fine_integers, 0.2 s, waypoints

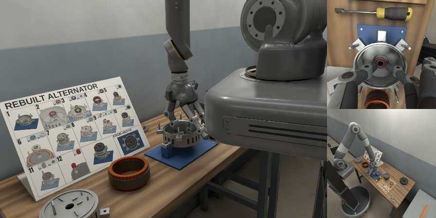R 381 -218 81, 0 1 -100, -97 26 0, 22, tips 0 -24 176, 30 116 164, 0 21 178, -30 125 157. Base. Camera 21 530 433, 47 -82 -31, -88 -48 -7
38121,-21767,8082,-19124,24851,148,2151,0,-2372,17581,3034,11597,16440,0,2109,17821,-3034,12478,15697,0,0,0

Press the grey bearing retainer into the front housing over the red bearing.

38137,-21776,8540,-19124,24852,150,4557,0,-3741,17581,3034,12104,15973,0,3534,17823,-3034,12476,15716,-1,0,0
